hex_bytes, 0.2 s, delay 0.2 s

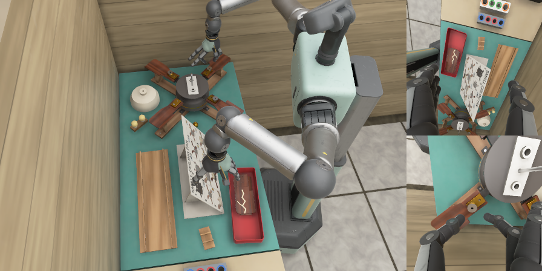R 28 1354 1382, -6 100 -1, -95 -6 -30, 35, tips 0 -27 144, 23 101 130, 0 26 146, -23 102 129. L 38 1123 580, 0 100 0, -96 0 -26, 126, tips 0 76 145, 23 -74 147, 0 -74 147, -23 -74 147. Base. Camera 1565, 0 83 56, 100 0 0

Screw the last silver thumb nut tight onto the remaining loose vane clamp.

9718E67B980D83247EB81800800800800800800800800800800800800800800800800800800000800800800800800800800800800800800800800800800
